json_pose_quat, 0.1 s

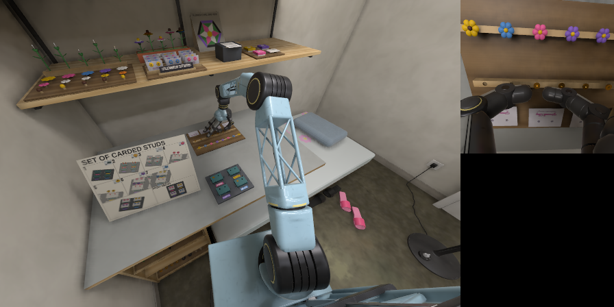R 887 47 816, -2 5 -100, -26 96 6, 14, tips 0 -20 158, 30 125 157, 0 18 160, -30 125 156. Base. Camera 18 186 1496, 67 -15 -72, -22 -98 0
{"arm": {"position": [0.887, 0.047, 0.816], "rotation": [0.008, 0.133, -0.991, -0.027], "gripper": 0.014, "thumb": [0.000, -0.020, 0.158], "index": [0.030, 0.125, 0.157], "middle": [0.000, 0.018, 0.160], "ring": [-0.030, 0.125, 0.156]}, "base": [0.000, 0.000, 0.000]}

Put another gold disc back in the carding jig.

{"arm": {"position": [0.887, 0.047, 0.813], "index": [0.030, 0.124, 0.157]}}
